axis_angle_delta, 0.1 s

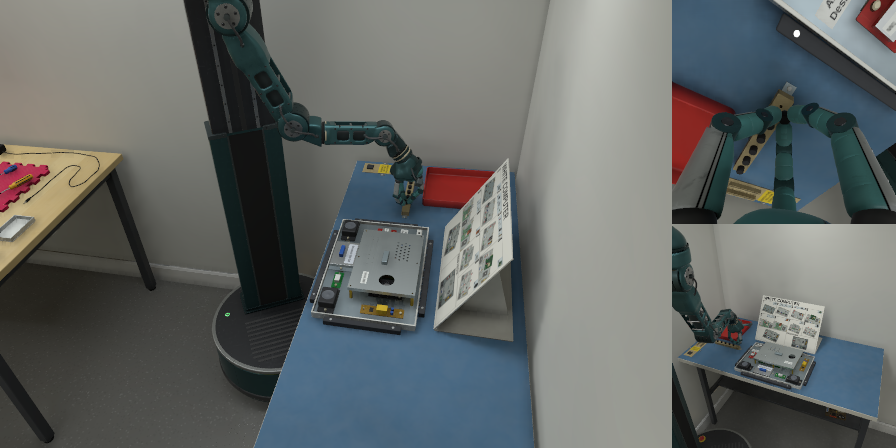R 220 435 57, 0 0 -100, -50 -87 0, 8, tips 0 -12 152, 11 7 152, -11 6 152. Base. Camera 1478 -144 1043, -76 21 -62, 30 95 -5

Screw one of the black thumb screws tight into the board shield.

position: 2.0 -2.3 1.4; rotation: -0.06 -0.01 -1.00 3.8; gripper: 0.0; thumb: 0.0 0.8 -0.4; index: -0.9 -0.6 -0.5; middle: 1.0 -0.5 -0.6
base: 0.0 0.0 0.0
